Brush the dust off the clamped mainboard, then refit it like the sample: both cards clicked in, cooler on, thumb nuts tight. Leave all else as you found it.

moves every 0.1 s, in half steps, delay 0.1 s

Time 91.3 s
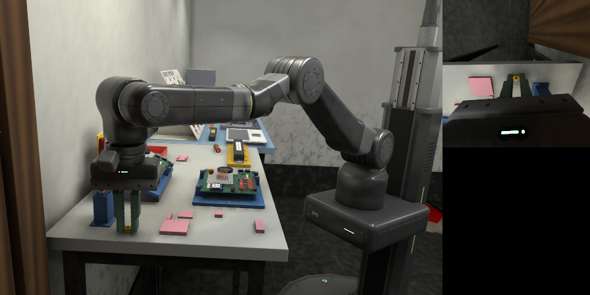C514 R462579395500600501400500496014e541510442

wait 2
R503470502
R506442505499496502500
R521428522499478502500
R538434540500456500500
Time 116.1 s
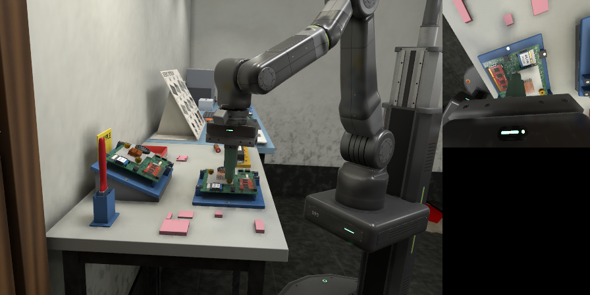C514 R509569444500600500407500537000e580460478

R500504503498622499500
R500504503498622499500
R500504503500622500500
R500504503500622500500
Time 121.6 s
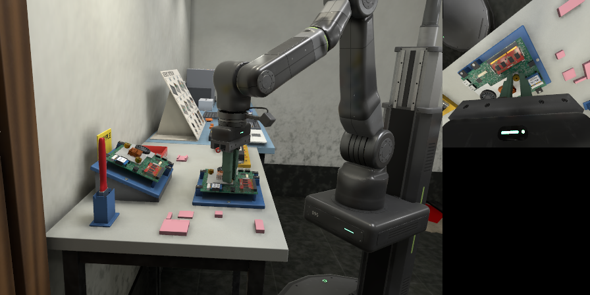C514 R509570444500600500452500412013e579461478

hold
R502500501500526500500
R502500501500574500500
R502500501500606500500
R502500501500614500500
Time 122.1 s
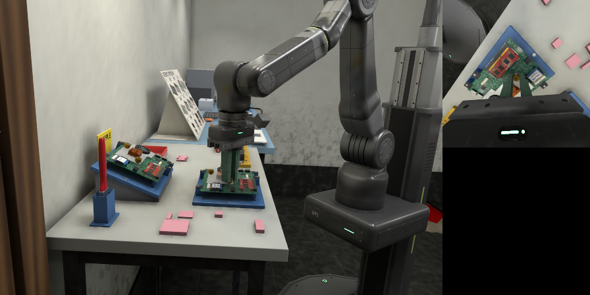C514 R509570444500600500424500435013e579461478

R502500501500616500500
R502500501500618500500
R502500501500616500500
R502500501498616499500
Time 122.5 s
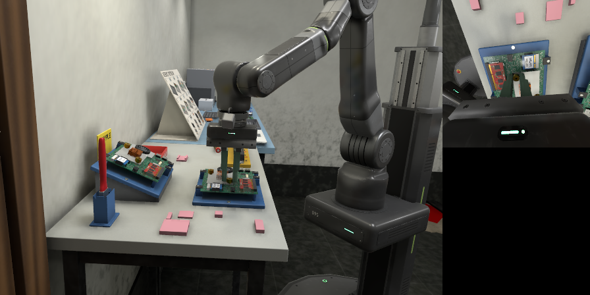C514 R509570444500600500401500517013e579461478

R502500501500618500500
R502500501500618500500
R502500501500616500500
R502500501500616500500
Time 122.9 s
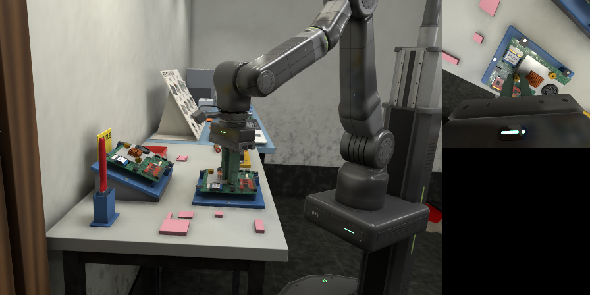C514 R509570444500600500450500586013e579461478

R502500501500616500500
R500500503500618500500
R500500503500618500500
R500500503500618500500
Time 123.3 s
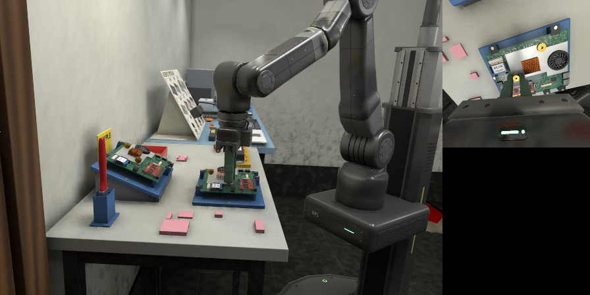C514 R509570444500600500534500594013e579461478

R502500501500612500500
R502500501500604500500
R502500501500594500500
R502498501500586500500
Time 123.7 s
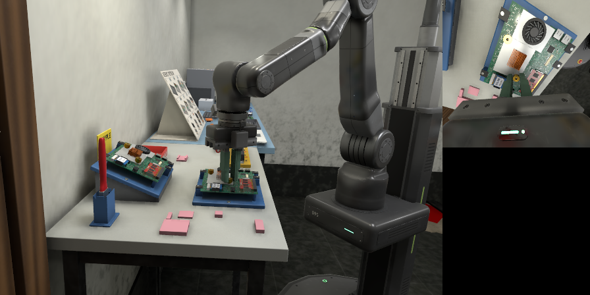C514 R509570444500600500591500541014e579461478

R502498501500580500500
R502498501499576502500
R502498501500574503500
R502498501500572500500
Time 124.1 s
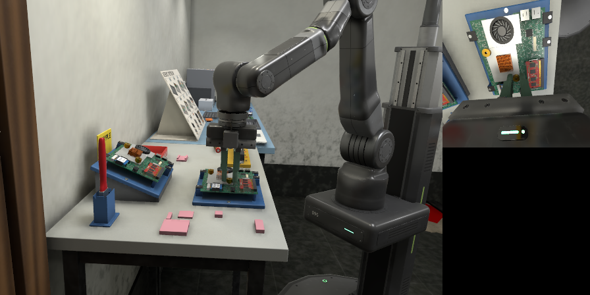C514 R509570444500600500599500484014e579461478

R502498501500566500500
R502498501500562500500
R500498500500548500500
R500498500500524500500
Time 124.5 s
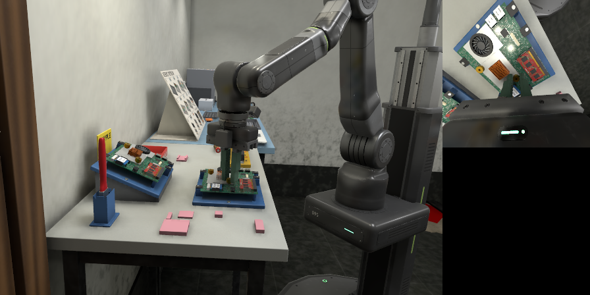C514 R509570444500600500580500440013e579461478

hold
hold
R502500501500500500510
R502500501500500500504
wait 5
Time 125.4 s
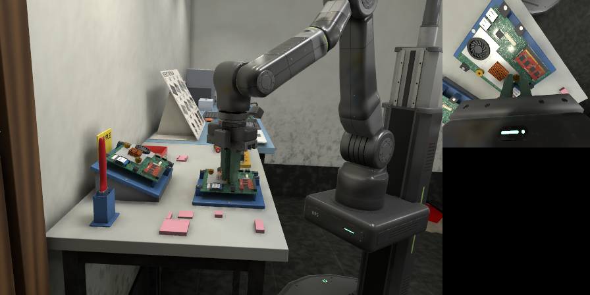C514 R509570444500600500577500436013e579461478

hold
hold
R502488501
R500478503500496500500
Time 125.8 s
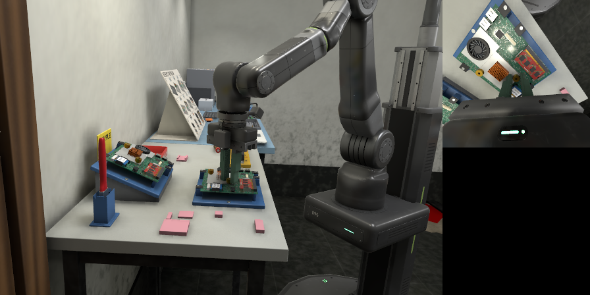C514 R509570444501600500577500436017e579461477

R497472508499476502503
R492472514499452502500
R490482520500424500500
R486494525500404500500
